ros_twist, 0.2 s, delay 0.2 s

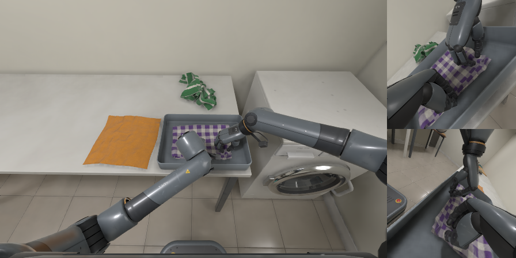R 517 -143 825, 1 -1 -100, 2 100 -1, 12, tips 17 34 122, 25 61 124, 6 63 124, -14 60 121. L 476 -17 830, -13 4 -99, -97 18 14, 0, tips 16 -41 123, 24 -53 125, 6 -51 124, -13 -52 121. Base. Head 0 52. Camera 125 0 1464, 62 0 -78, 0 -100 0

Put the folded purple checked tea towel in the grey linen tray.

right_twist: {linear: {x: 0.002, y: 0.006, z: 0.000}, angular: {x: 0.00, y: 0.00, z: 0.00}}
right_gripper: {position: 0.000}
right_thumb: {thumb_x: 0.000, thumb_y: 0.008, thumb_z: -0.003}
right_index: {index_x: -0.002, index_y: -0.008, index_z: 0.001}
right_middle: {middle_x: 0.000, middle_y: -0.015, middle_z: 0.001}
right_ring: {ring_x: 0.001, ring_y: -0.007, ring_z: 0.000}
left_twist: {linear: {x: 0.000, y: 0.000, z: 0.000}, angular: {x: 0.00, y: 0.00, z: 0.00}}
left_gripper: {position: 0.000}
left_thumb: {thumb_x: 0.000, thumb_y: 0.000, thumb_z: 0.000}
left_index: {index_x: 0.000, index_y: 0.000, index_z: 0.000}
left_middle: {middle_x: 0.000, middle_y: 0.000, middle_z: 0.000}
left_ring: {ring_x: 0.000, ring_y: 0.000, ring_z: 0.000}
cmd_vel: {linear: {x: 0.000, y: 0.000}, angular: {z: 0.00}}
head: {pan: 0.00, tilt: 0.00}
